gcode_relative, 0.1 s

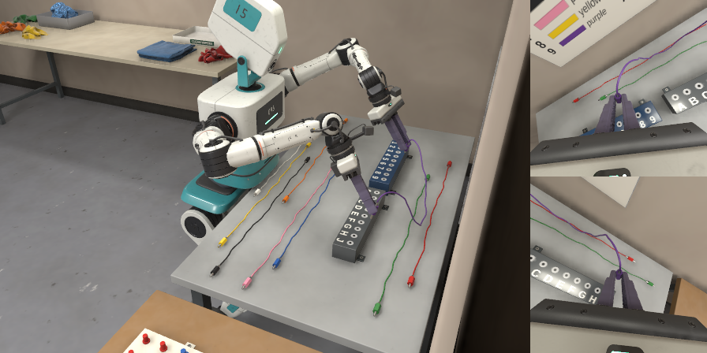R 590 -288 175, 53 -4 -84, 31 -92 24, 15. L 590 117 174, 53 5 -85, -30 -92 -24, 15. Base. Camera 817 -1352 923, -39 76 -52, 89 45 -2

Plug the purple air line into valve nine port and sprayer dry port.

T1 G91 G1 X-9.9 Y3.5 Z0.4 A2.5 B-1.8 C-2.6 S0.1
T2 G91 G1 X-10.3 Y-8.0 Z-0.2 A-2.4 B-2.0 C2.5 S0.1
